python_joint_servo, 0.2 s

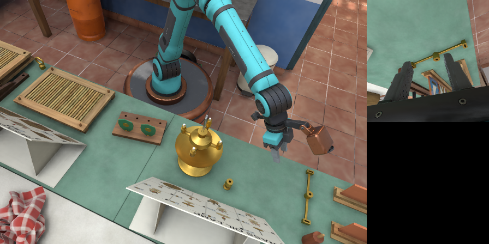R joints -48 11 95 15 48 -32, 571 622 145, 16 46 -87, -95 32 0, 48. Camera 1095 395 890, -56 -14 -81, -34 94 8
arm.servo_j([-0.830, 0.199, 1.654, 0.265, 0.833, -0.553])
arm.gripper.move(0.048)

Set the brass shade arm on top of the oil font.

arm.servo_j([-0.842, 0.312, 1.579, 0.391, 0.792, -0.739])
